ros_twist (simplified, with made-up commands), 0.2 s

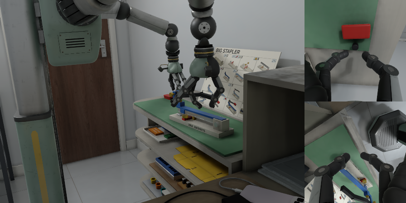R 422 -265 944, 1 -1 -100, -97 23 -1, 21, tips 0 -20 145, 23 102 129, 0 19 146, -23 100 131. L 563 437 842, 1 -3 -100, -14 99 -4, 28, tips 0 24 145, 23 -102 129, 0 -22 147, -23 -102 129. Base. Camera 30 -1125 1203, 24 94 -25, 96 -26 -6

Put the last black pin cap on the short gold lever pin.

right_twist: {linear: {x: 0.000, y: 0.000, z: 0.000}, angular: {x: 0.00, y: 0.00, z: 0.00}}
right_gripper: {position: 0.022}
right_thumb: {thumb_x: 0.000, thumb_y: 0.000, thumb_z: 0.000}
right_index: {index_x: 0.000, index_y: 0.000, index_z: 0.000}
right_middle: {middle_x: 0.000, middle_y: 0.000, middle_z: 0.000}
right_ring: {ring_x: 0.000, ring_y: 0.000, ring_z: 0.000}
left_twist: {linear: {x: -0.010, y: -0.008, z: -0.068}, angular: {x: 0.00, y: 0.00, z: 0.00}}
left_gripper: {position: 0.028}
left_thumb: {thumb_x: 0.000, thumb_y: 0.000, thumb_z: 0.000}
left_index: {index_x: 0.000, index_y: 0.000, index_z: 0.000}
left_middle: {middle_x: 0.000, middle_y: 0.000, middle_z: 0.000}
left_ring: {ring_x: 0.000, ring_y: 0.000, ring_z: 0.000}
cmd_vel: {linear: {x: 0.000, y: 0.000}, angular: {z: 0.00}}
